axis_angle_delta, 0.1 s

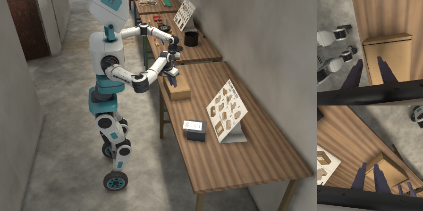R 454 -209 1027, 29 24 -93, -57 82 4, 22. L 482 73 950, -18 -14 -97, 98 -1 -18, 45. Base. Camera 60 -1769 2039, 15 79 -60, 98 -19 -1

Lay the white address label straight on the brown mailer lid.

right position: 0.0 0.0 0.0
left position: 0.0 0.0 0.0
base: 0.0 0.0 -0.4
